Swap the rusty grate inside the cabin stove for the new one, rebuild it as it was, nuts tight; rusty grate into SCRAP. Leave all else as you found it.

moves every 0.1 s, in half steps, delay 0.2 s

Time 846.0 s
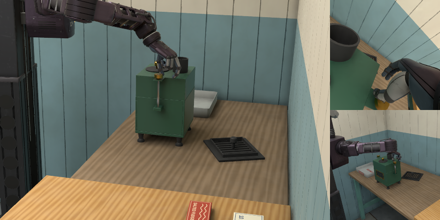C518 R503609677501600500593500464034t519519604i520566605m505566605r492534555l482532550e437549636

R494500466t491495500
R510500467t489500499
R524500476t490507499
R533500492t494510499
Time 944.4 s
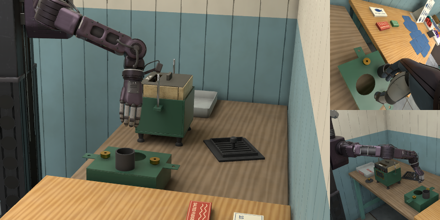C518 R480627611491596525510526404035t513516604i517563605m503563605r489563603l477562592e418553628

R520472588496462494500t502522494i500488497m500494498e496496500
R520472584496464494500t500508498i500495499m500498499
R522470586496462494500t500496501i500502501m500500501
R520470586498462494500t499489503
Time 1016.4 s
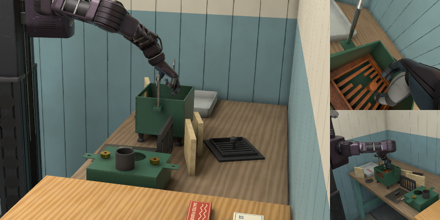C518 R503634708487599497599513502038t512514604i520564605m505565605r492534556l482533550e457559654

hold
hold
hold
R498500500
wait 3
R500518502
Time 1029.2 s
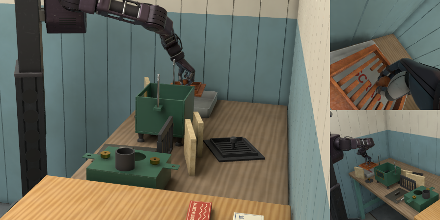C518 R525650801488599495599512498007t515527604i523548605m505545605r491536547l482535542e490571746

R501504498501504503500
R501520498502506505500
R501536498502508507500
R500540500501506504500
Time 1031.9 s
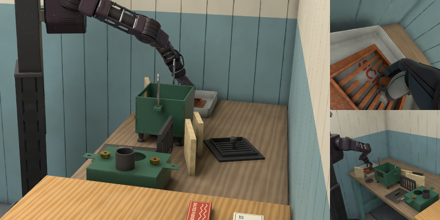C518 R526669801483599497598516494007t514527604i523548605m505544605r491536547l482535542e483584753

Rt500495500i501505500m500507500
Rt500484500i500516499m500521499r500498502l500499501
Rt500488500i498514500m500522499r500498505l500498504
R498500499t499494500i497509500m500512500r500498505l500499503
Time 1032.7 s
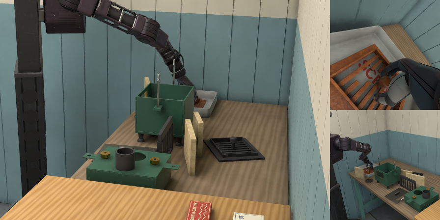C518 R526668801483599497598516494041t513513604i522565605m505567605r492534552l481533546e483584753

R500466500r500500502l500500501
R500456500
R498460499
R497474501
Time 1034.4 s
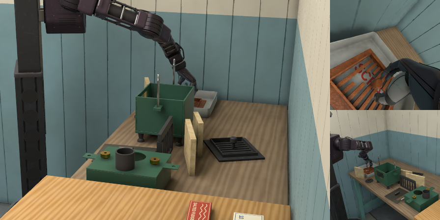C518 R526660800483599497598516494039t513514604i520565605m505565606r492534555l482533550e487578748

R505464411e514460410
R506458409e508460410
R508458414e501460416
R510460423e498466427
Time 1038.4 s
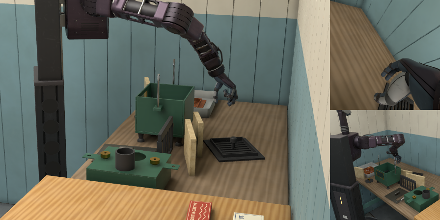C518 R558645718485599495598515508039t513514604i520565605m505565606r492534555l482533550e510561670

R510512400501476498500e465508450
R512516400501476498500e465512456
R511520402501474498500e469514466
R511522407501474498500
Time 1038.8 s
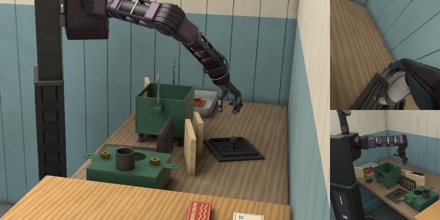C518 R561647695487599494596514526039t513514604i520565605m505565606r492534555l482533550e503560659

R512520417499476497500
R510524442499482497500
R502528471499490497500
R499520491
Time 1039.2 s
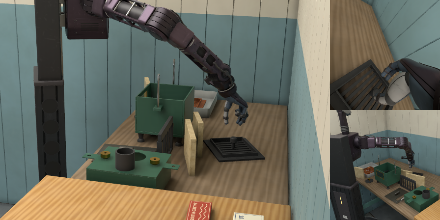C518 R563652677490599492590513541039t513514604i520565605m505565606r492534555l482533550e498563653

hold
hold
hold
hold
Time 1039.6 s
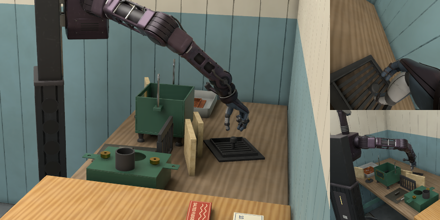C518 R564655674491599492589512543039t513514604i520565605m505565606r492534555l482533550e497567654

hold
R498496506
hold
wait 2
R497516497
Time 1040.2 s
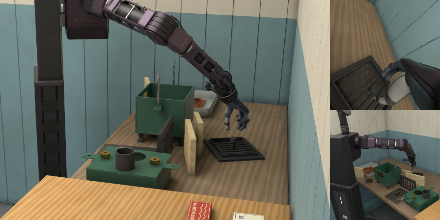C518 R564655675491599492589512544039t513514604i520565605m505565606r492534555l482533550e498567654

R498536495
R498548495
R499548497
R497544501
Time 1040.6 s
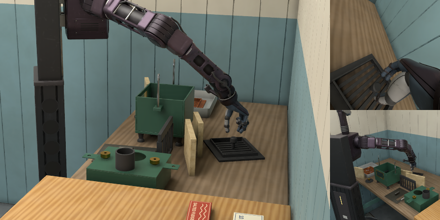C518 R564659674491599492589512544039t513514604i520565605m505565606r492534555l482533550e498570655

R497538501
R497520501
hold
hold
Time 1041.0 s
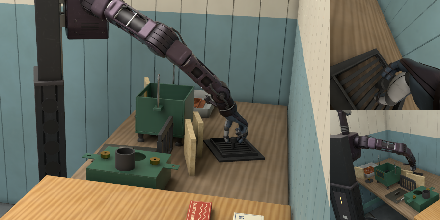C518 R564668674490599492589512544039t513514604i520565605m505565606r492534555l482533550e498578659

Rt500505500i499495500m500495500
hold
Ri500495500m500494500
Rt500504500i500495500m500494500
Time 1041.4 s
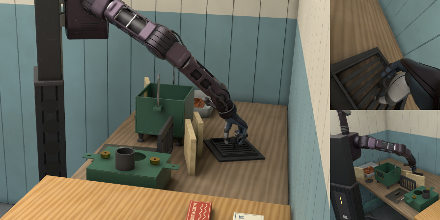C518 R564669674491599492589512544037t513515604i520564605m505564606r492534555l482533550e498579659

Rt500504500i500495500m500494500
Rt500504500i500495500m500494500
Rt500504500i500495500m500494500
Rt500504500i500495500m500494500
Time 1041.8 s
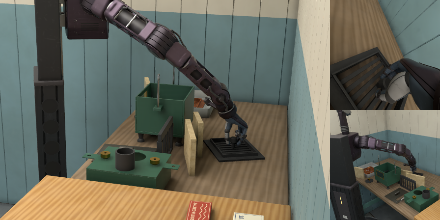C518 R564669674491599492589512544023t513521604i520556605m505555606r492534555l482533550e498579659

Rt500504500i500495500m500494499
Rt500499500m500500499
Rt500508498i499496499m500496498
Rt501517495i499493497m500492496r500500498l500500498
Rt502523492i498490496m499488495l501500498
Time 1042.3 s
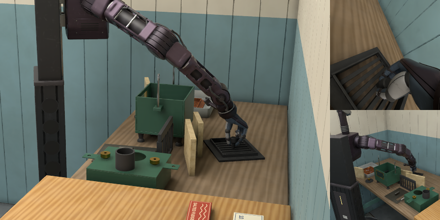C518 R564669674491599492589512544016t513523605i520551606m505551606r492534555l482533550e498579659

Rt502521492r500500497
Rt502521492i498490496m499489495l501500498
Ri498489496r500500498
Rr500500498l500500498
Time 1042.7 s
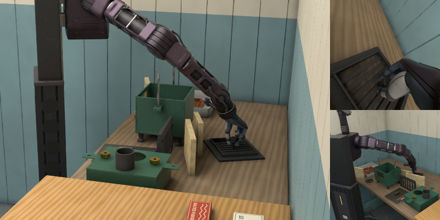C518 R563669674490599492589512544009t513527604i520550605m504548605r492534552l483533547e498579659

Rr500500498l500500498
hold
Rr500500498l500501498
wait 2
R499486504r500501499l500501499
R499478504
R501468503
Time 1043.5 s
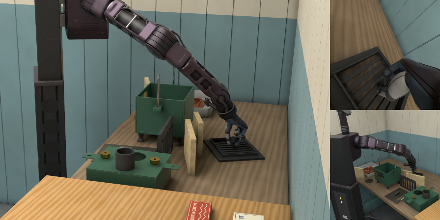C518 R564669674490599492589512544009t513527604i520550605m504547605r492533549l482534544e498579659

R499460502
R497458501r500501499
R495454502e500464483
R497462503e502474488
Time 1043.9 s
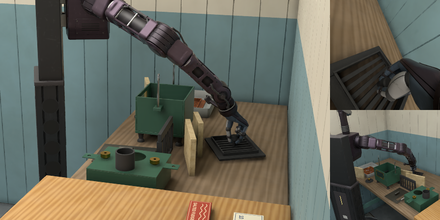C518 R564667674490599492589512544010t513527604i520550605m504548605r492534548l482535543e498576658

Re502484494
R497488503
hold
hold
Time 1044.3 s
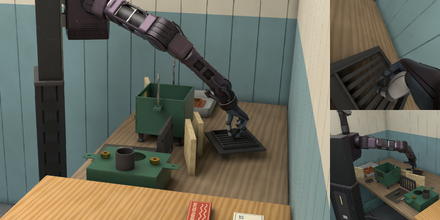C518 R564661674490599492589512544010t513527604i520550605m504548605r492535547l482535543e498571656

R496470511
R494450523
R491426539
R486412552e493446478
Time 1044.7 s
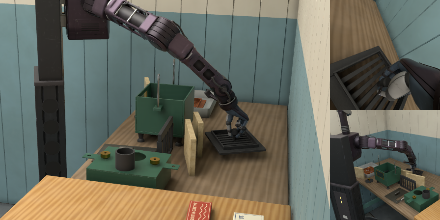C518 R564661674490599492589512544010t513527604i520550605m504548605r492535547l482535543e498570656

R485404561t500520492r499501500
R486400565
R486398565
R486398565
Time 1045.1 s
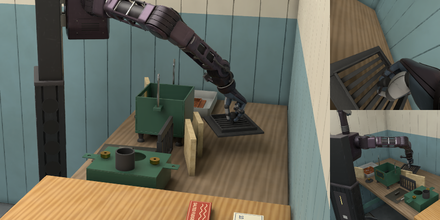C518 R562649682491599492589512544010t513527604i520550605m504548605r492535547l482535543e497560652

R484400564
R482398564e501460503
R479400560e501460503
R476400562e506464508
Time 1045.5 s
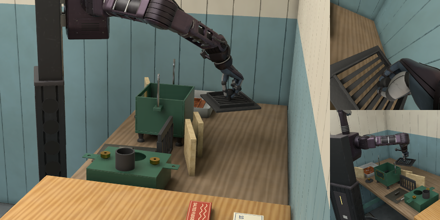C518 R560628696491599492589512544010t512527604i520550605m504548605r491536547l482535543e496553650

R473402558e504466508
R473400558e505464510
R473404554e505466510
R474412550e506466513
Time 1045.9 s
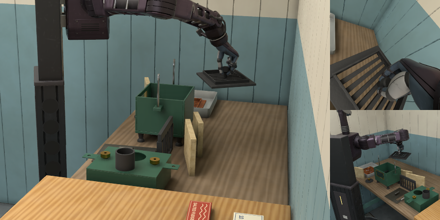C518 R556610707491599491589512543010t512527604i520550605m504548605r491536547l482535543e497546651

R478436539e506472513
R482460528e504484508
R489478513e501494503
Re498494499
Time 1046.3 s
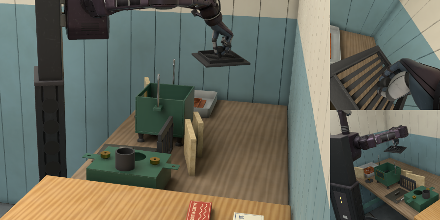C518 R551595717491599491589512544010t512527604i520550605m504548605r491536547l482535543e498539654

hold
R497490503
hold
B496501496
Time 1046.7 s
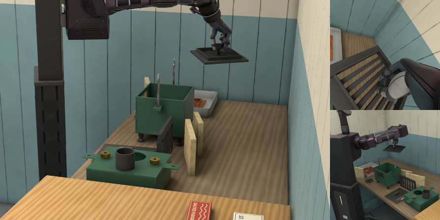C518 R550594718490599492589512544010t512527604i520550605m504548605r491536547l482535543e498539654

B485503484
B469507468
B456510453
B447513444
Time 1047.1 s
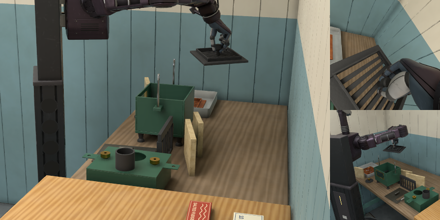C518 R549594716490599492590513542010t512527604i520550605m504549606r491536547l482535543e494538653

R487486503 B446513443
B449512447
B460509457
B473506471
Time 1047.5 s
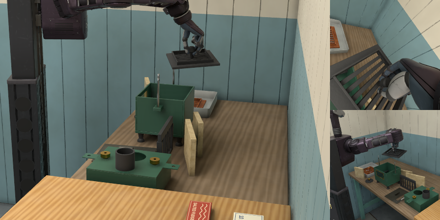C518 R520593696489599493595512528010t511527604i520550605m504549606r491536547l482535543e459538642

B489503488
Rt503520492i498488495
hold
hold
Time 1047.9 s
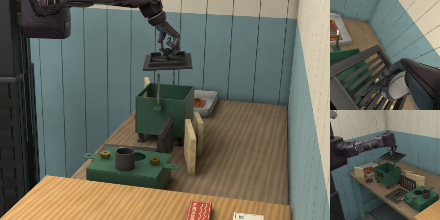C518 R502593687489599494597512519010t511527604i520550605m504549606r491536547l482535543e437539639

hold
hold
hold
hold
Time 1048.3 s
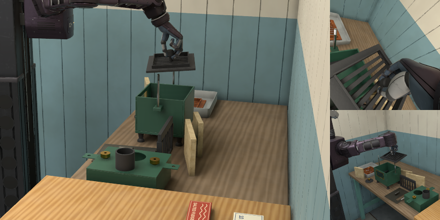C518 R505594687488599494597513519010t512527604i520550605m504549606r491536547l482535543e438539639

R500488504
R497474512
R498464524500502498500
R504472550502506496500
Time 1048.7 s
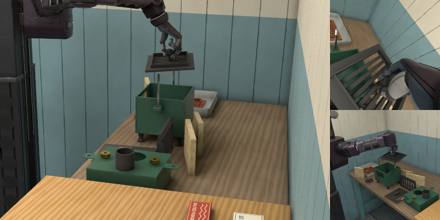C518 R505594687488599494597513519010t512527604i520550605m504549606r491536547l482535543e438539639

R508492575502508496500
R509512591502510496500
R505524589502512496500
R493546570504514494500e541516535
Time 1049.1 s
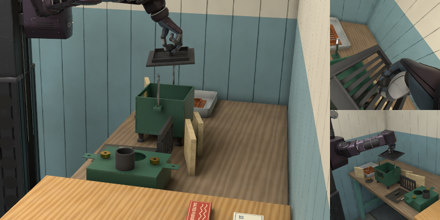C518 R506591696490599496598511516010t512527604i520550605m504549606r491536547l482535543e443536643

R480566545504514494500e528530522
R480576521504508496500e519540514
R489574507e512542505
R496556502e510534507
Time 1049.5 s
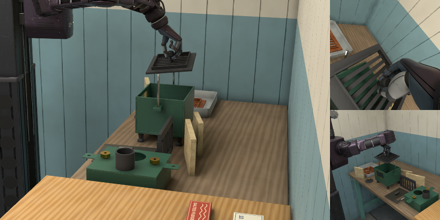C518 R506602710492600499599508508010t512527604i520550605m504549606r491536547l482535543e452540651

R496536502500500498500e506522504
R496510502e500504500
R496496502i497487495
hold
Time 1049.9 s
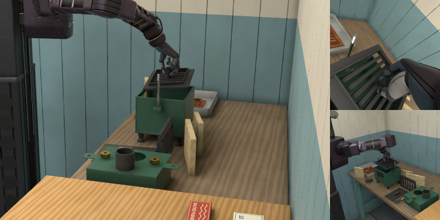C518 R505616711492600500599508506010t512527604i520550605m504549606r491536547l482535543e455547652

hold
hold
R498492500498502502500
R498496500496504506500
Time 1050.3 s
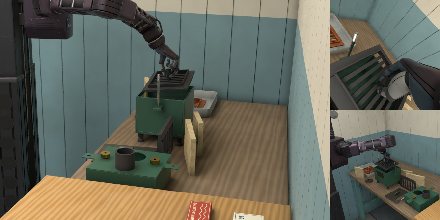C518 R505617711492600500600508506010t512527604i519550605m504549606r491536547l482535543e455548652

R498500500495506510500
R498502502495506510500
R498506500
R496510502
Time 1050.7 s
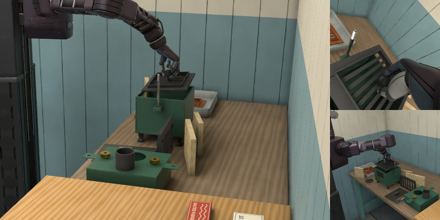C518 R505618710488599498599512504010t512527604i519551605m504549606r491536547l482535543e456547654

R494510500
R494506500
R492500499
R488496497
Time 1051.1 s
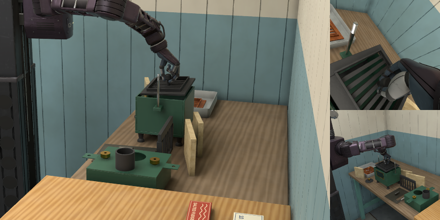C518 R504622710485599497599515502010t512527604i519551605m504549606r491536547l482535543e457549655

R486492497
R486492495
R490496497
R494502500
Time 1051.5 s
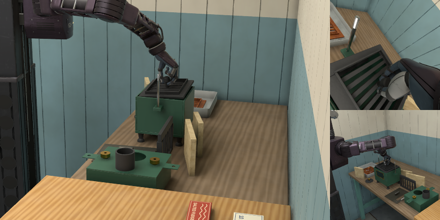C518 R503624709486599497599514502010t512527604i519551605m504549606r491536547l482535543e456550654

R496506502
R498508502498500502500
R498508502
R498506502
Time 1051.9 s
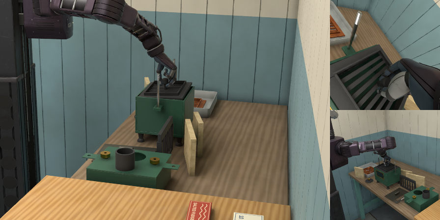C518 R502626708486599497599514502010t512527604i519551605m504549606r491536547l482535543e456552653

R498502502
R498494502500500500500
hold
hold
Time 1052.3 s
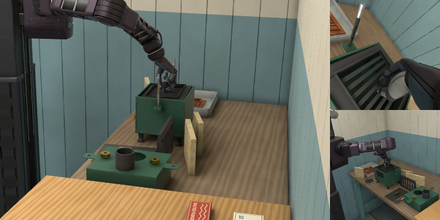C518 R502629708485599496599515502010t512527604i519551605m504549606r491536547l482535543e456553654

hold
R498506502500502502500
R500522502498502502500
R500534504498500504500e513520519
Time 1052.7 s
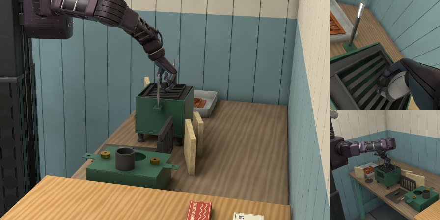C518 R502629708484599496599516502010t512527604i519551605m504549606r491536547l482535543e456553654

R500534502496500504500e513518519
R498532502498500504500t501519493m501489495e511516517
R500530504498500504500e509518515
R500526504498500504500e511518519
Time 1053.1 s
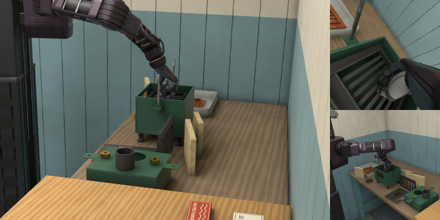C518 R502637708481598495598519501010t512527604i519551605m504549606r491536547l482535543e458557657

R500522506498500504500e511516519
R500516504e507512513
R498512504e505514510
R498508504e503512508
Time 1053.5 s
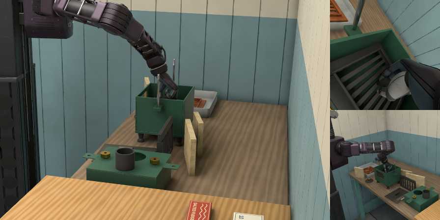C518 R503645709477597493597523501011t513527604i520551605m506549606r491536547l482535543e460561660

R498506502e502508504
R498500502t500520492m499490495e502506504
Re502504504
hold
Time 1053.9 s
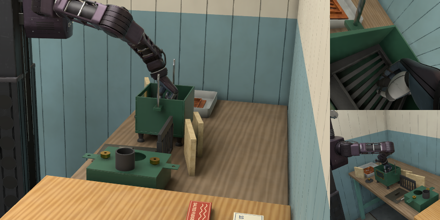C518 R503648709478597493598522501010t513526604i520550605m505548606r491536547l482535543e461563661

hold
R500492502
hold
R500492502
hold
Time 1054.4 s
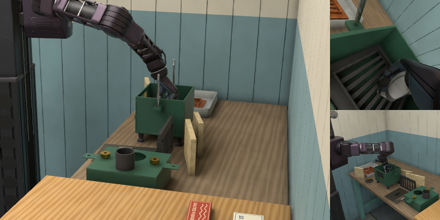C518 R503648709477597493597523501010t512527604i519550605m504548606r491536547l482535543e461564662

R498490502
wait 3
Rt500519493i498487495
R498498502t500509497i499494498m500495498
Rt500499500i500501500m500501500
Rt500498500i500503500m500503500
Rt500496500i500504500m500505500
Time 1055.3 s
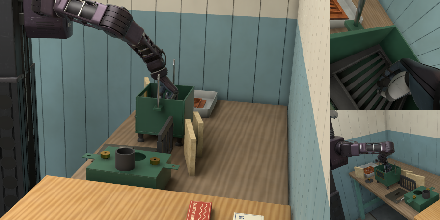C518 R503648709478597493597522501011t512526604i520550605m504548606r491536547l482535543e461564661

Rt500489500i500511500m500514499r500500501l500500501
R498500502t500488500i500514500m500517499r501497503l500499503
Rt500492500i500509500m501511499r500498505l501498503
Rt500497500i500503500m501503500r500499503l500499504
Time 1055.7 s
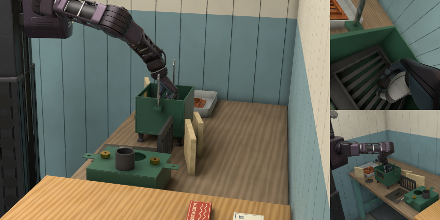C518 R503647709478597493597522501022t512521604i520556605m504555606r491536547l482535543e461564661

Ri500499500r500500502
Rr500500502l500500503
R498490502m500499500
R498474500r500500502
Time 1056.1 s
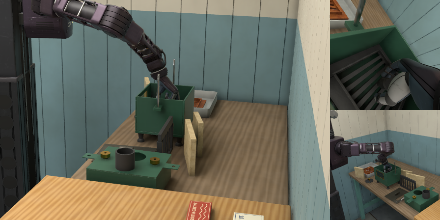C518 R503648709478597493597522501040t512513604i520565605m505566605r492534552l482533547e461564661

R498462500498500500500r500500502
R498458502
R498468502
R498482502
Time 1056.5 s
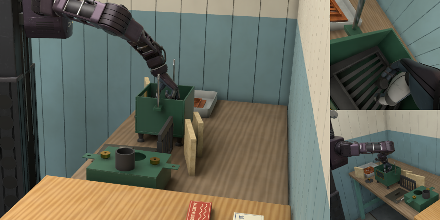C518 R503645709478597493597522501039t512513604i520565605m505565605r492534554l482533549e460561660

hold
hold
hold
hold
hold
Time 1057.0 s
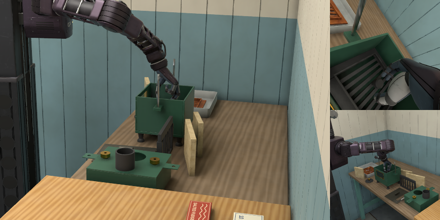C518 R502639709478597492597522501039t512513604i520565605m505565605r492534555l482533549e460559659

Rt500497501i500504501m500502500r500500502l501500501
Rt500490501i499513501m499508501r500499513l501498506
Rt500482500i498519500m499517501r499508534l500501524
Rt501480498i498519498m498521500r497538544l497523539
Rm499516499r498551532l494548531
Rr499546512l495549512
